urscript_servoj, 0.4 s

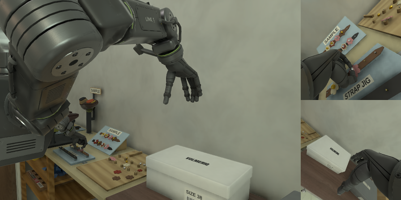R joints 36 121 -12 124 111 -64 26, 372 -372 419, 0 0 -100, 100 0 0, 81, tips 13 -10 103, 18 89 104, 3 90 105, -11 90 102, -24 88 86. L joints 85 81 -121 102 41 -24 56, 477 427 34, 4 2 -100, -100 2 -4, 3, tips 15 -27 90, 15 -46 92, 6 -38 52, -8 -34 48, -18 -34 43. Torso joints 758. Base. Camera -104 -767 494, 68 72 -13, 73 -68 2
servoj([0.6365, 2.1129, -0.2010, 2.1605, 1.9457, -1.1193, 0.4497]) # right
rq_move(0) # right
set_thumb([0.013, -0.010, 0.103]) # right
set_index([0.018, 0.089, 0.104]) # right
set_middle([0.003, 0.090, 0.105]) # right
set_ring([-0.011, 0.090, 0.102]) # right
set_little([-0.024, 0.088, 0.086]) # right
servoj([1.4850, 1.4051, -2.1076, 1.7739, 0.7071, -0.4199, 0.9703]) # left
rq_move(247) # left
set_thumb([0.015, -0.027, 0.090]) # left
set_index([0.015, -0.046, 0.092]) # left
set_middle([0.006, -0.038, 0.052]) # left
set_ring([-0.008, -0.034, 0.048]) # left
set_little([-0.018, -0.034, 0.043]) # left
set_torso([0.758])
set_base([0.000, 0.000, 0.0000])

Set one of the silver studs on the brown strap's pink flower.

servoj([1.4754, 1.4014, -2.1050, 1.7707, 0.6894, -0.4156, 0.9881]) # left
rq_move(255) # left
set_thumb([0.015, -0.030, 0.089]) # left
set_index([0.016, -0.042, 0.090]) # left
set_middle([0.006, -0.038, 0.053]) # left
set_ring([-0.008, -0.035, 0.047]) # left
set_base([0.000, 0.000, 0.0003])
